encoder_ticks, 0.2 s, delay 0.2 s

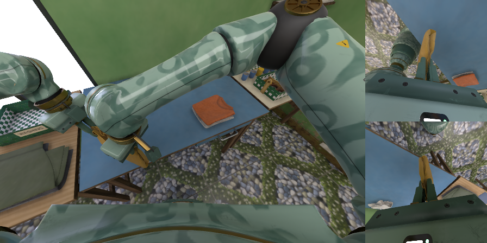R joints 111 -10 -101 106 111 -76 71, 289 157 1012, 8 22 -97, -92 39 2, 7. L joints 104 78 -100 127 133 -97 -35, 348 295 1014, -10 -23 -97, 93 -38 0, 6. Torso joints 343. Base. Head 0 54. Camera 137 1 1369, 58 0 -81, 0 -100 0
3307,1929,902,3249,3313,1188,2858,7,3233,2930,915,3488,3559,943,1649,6,343,0,0,2048,2049,2667

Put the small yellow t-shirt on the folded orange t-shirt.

3307,1930,903,3250,3313,1188,2860,5,3234,2929,915,3489,3559,942,1649,3,343,53,-3,1937,2048,2666
